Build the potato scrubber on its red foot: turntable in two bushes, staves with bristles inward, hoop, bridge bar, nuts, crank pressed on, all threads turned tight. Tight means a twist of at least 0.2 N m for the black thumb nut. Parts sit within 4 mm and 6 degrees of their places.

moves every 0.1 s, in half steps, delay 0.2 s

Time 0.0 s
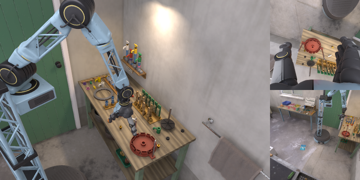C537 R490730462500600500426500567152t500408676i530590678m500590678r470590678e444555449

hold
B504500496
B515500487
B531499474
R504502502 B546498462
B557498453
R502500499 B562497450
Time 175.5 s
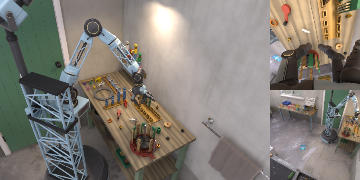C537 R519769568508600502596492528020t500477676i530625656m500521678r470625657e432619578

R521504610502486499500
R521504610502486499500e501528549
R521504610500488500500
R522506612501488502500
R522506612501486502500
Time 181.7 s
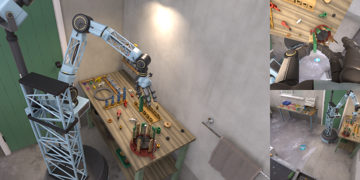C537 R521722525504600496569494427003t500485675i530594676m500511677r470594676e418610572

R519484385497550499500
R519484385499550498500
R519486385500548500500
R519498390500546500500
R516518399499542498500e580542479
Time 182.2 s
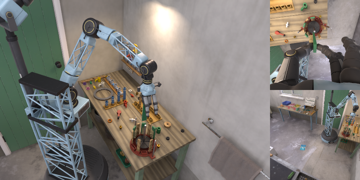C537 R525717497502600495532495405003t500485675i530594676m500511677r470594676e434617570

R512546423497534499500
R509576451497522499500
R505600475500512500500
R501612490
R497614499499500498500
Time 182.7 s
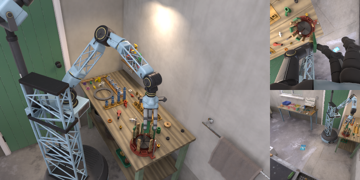C537 R529728477500600494503494400003t500485675i530594676m500511677r470594676e454627565

R499612503e539536506
R498596504e535536506
R499570503
R499540503
R498516501
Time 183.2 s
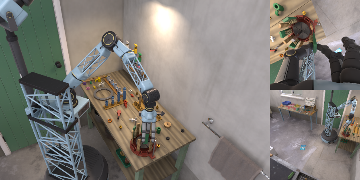C537 R529755476500600494502494400003t500485675i530594676m500511677r470594676e465636564

hold
R500500500
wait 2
R500520500500506500500
R501542497503512501500
R501564497
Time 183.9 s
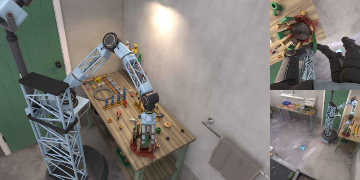C537 R529759476500600494503494400003t500485675i530594676m500511677r470594676e466638564

R501572497500504500500
R498566501
R499550503
R500526500
hold
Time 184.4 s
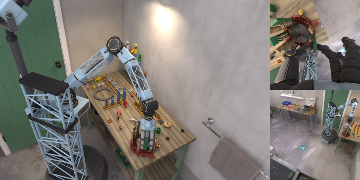C537 R529773476499600495497495400003t500485675i530594676m500511677r470594676e473645562

R498500501
hold
hold
R500502500
R500506500
R500510500e508510502
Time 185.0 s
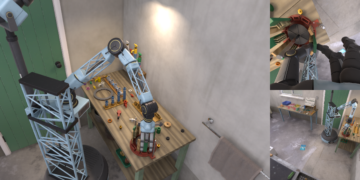C537 R529777476500600495497495400003t500485675i530594676m500511677r470594676e474646562

R500512500
R500512500
R500512500
R500498500
hold
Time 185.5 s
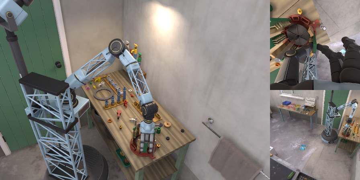C537 R529779476500600495497495400003t500485675i530594676m500511677r470594676e476648562

hold
hold
R500500500
hold
hold
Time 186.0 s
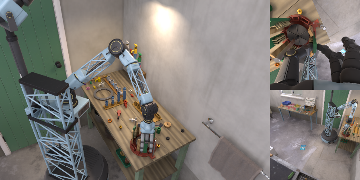C537 R529779476500600495497495400003t500485675i530594676m500511677r470594676e476648562

R498504501
R498508501
R498512501
R499514498
R500514500
R500512500
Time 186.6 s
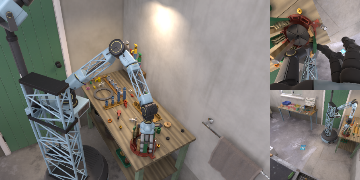C537 R529781476500600495497495400003t500485675i530594676m500511677r470594676e476648562

R501512502
R500512500t500515493m500476488
R500510500t500501499m500497499
Rt500499500m500501500
R498502501
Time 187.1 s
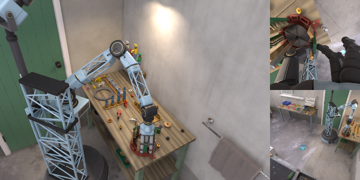C537 R529784476500600495497495400004t500485675i530594676m500512678r470594676e478650561

Rt500500499
Rt500499500m500500499
Rt500496500i500504498m500504500r500504498
Rt500496500m500505500
Ri500505498r500505498
Ri500514493r500515492
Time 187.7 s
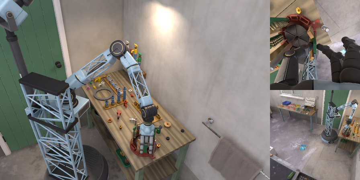C537 R529784476500600495497495400010t500481675i530595676m500515678r470595676e478650561

Ri500517490r500519489
Rt500500501i500516490m500501500
R500490500i500515489r500512492
R500470500i500511492r500509493
R500444500i500507494r500507494
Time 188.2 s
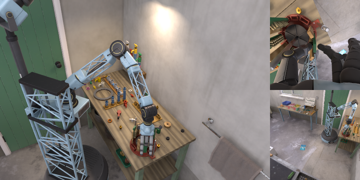C537 R529784476500600495497495400017t500478675i530613666m500519678r470614665e478650561

R500418500r500505496
R500404504500502500500t500498500i500502498m500502500e462462515
R501404516500504500500i500504496e459464524
R503420541501508502500e460472538
R505444571501512502500e461482554
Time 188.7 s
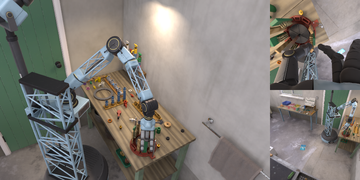C537 R529769476500600495496495400018t500478676i530621660m500520678r470625657e471643563

R508468593501518502500
R509484609500522500500
R507490614500522500500
R506490615501522502500
R508492616501522502500e465514575
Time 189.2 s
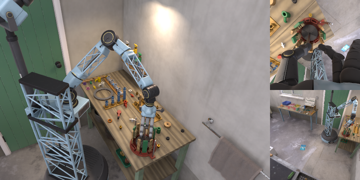C537 R530756494499600495484495401021t500476676i530622660m500521678r470625657e461638576

R509494613501522502500e465518575
R508496616501522502500
R509498613500522500500
R507500614500522500500
R507506614500522500500e466526562
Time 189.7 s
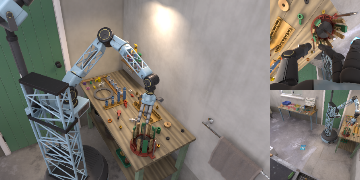C537 R532754523498600495465495406021t500476676i530622660m500521678r470625657e451641595

R507508614501524502500e470530560
R509510613503522501500e472532556
R509514613503522501500
R508516612500522500500
R508520612500522500500
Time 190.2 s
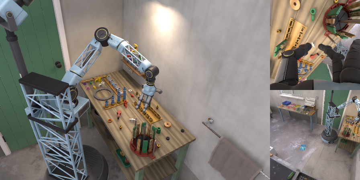C537 R534755552497600495447494415021t500476676i530622660m500521678r470625657e442648611

R508524612500522500500
R508526612503522501500e481540544
R508528612503522501500e481544544
R508528612502522499500e483544540
R507528610502520499500e482542535
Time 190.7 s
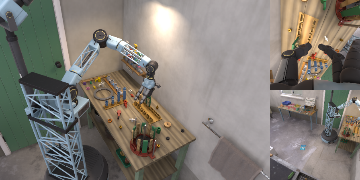C537 R536761580496600495431494428021t500476676i530622660m500521678r470625657e436657623

R507528607500520500500
R509530609500522500500
R506530598503520501500
R504530576503514501500
R503530548502510499500e499530517
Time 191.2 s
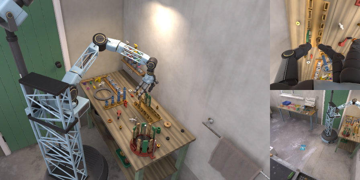C537 R539768608495600496419493442021t500476676i530622660m500521678r470625657e432668632

R502536525
R501532509
R502518499
R501506497
hold
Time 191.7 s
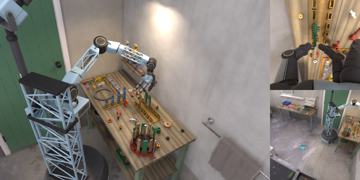C537 R539776620495600497414494449021t500476676i530622660m500521678r470625657e432675636

hold
hold
R497510499500498500500
R496522500500496500500
R496532500
R498530501
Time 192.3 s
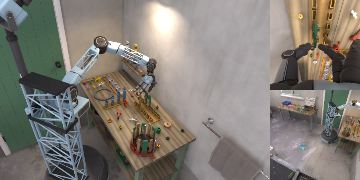C537 R539777619495600497415494448021t500476676i530622660m500521678r470625657e432676636

R500524500
R500518500t500502500i500503497m500498500
R500512500t500506500m500495500
R500508500
R500504500t500505500m500495500
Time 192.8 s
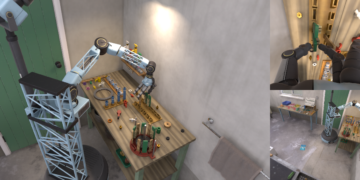C537 R539784619495600497415494447021t500477676i530622660m500521678r470625657e433678637

Rt500506500m500495500
Rt500505500m500495500
Rt500505500m500495500
Rt500509495i500502498m500485493r500498502
Rt500519490i500499501m500469483r500495504
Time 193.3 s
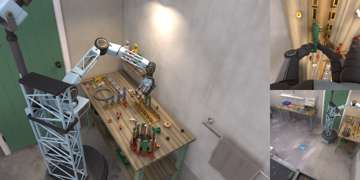C537 R539785619495600497415494447007t500484676i530621661m500515678r470625657e433679637

Rt500527484i500495504m500459473r500491507
Ri500493505m500460475r500492507
Rt500527486i500492506m500460475r500492506
R500488500i500492506r500492506
R500470500i500492505r500492505e494490499
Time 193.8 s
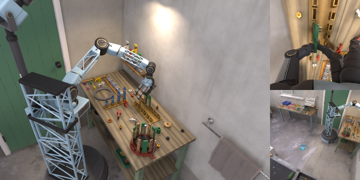C537 R539785619495600497415494447003t500486675i530614666m500513677r470616664e433679637

R500442500i500495503r500492505e490476495
R500418500r500492505e486464490
R500400500i500496502r500492504e485452484
R499396498e486452483
R499394498500498500500i500495503r500496502e488454482
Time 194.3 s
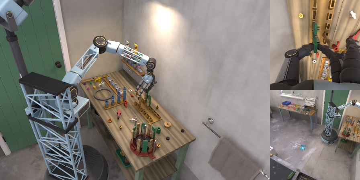C537 R539773619495600497415494447003t500486675i530606671m500513677r470604672e431674636

R501396497i500495502r500495502e490456480
R497398485500490500500e489452476
R492402469501480502500e489444472
R487418444500462500500i500496502r500498501
R482440421498446501500
